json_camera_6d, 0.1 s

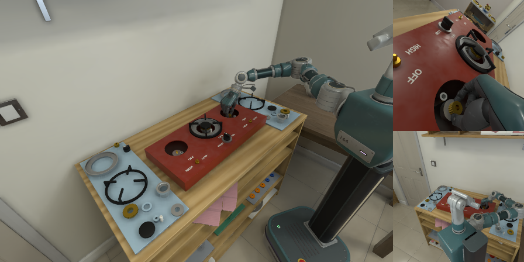R 197 -96 1183, 4 79 61, -73 44 -53, 10, tips 11 30 124, 19 64 125, 7 45 69, -10 42 62, -21 41 56. Base. Camera 1558, -4 -79 -61
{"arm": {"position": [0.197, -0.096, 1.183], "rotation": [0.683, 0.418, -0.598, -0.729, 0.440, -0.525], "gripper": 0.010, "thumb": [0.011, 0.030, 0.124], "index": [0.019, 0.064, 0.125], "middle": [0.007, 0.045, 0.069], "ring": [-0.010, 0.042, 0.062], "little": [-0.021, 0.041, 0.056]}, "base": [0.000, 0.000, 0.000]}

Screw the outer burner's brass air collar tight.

{"arm": {"position": [0.198, -0.097, 1.183], "rotation": [0.683, 0.419, -0.598, -0.729, 0.440, -0.525], "gripper": 0.000, "thumb": [0.017, 0.037, 0.122], "index": [0.016, 0.059, 0.123], "middle": [0.007, 0.045, 0.069], "ring": [-0.010, 0.042, 0.061], "little": [-0.021, 0.041, 0.055]}, "base": [0.000, 0.000, 0.000]}
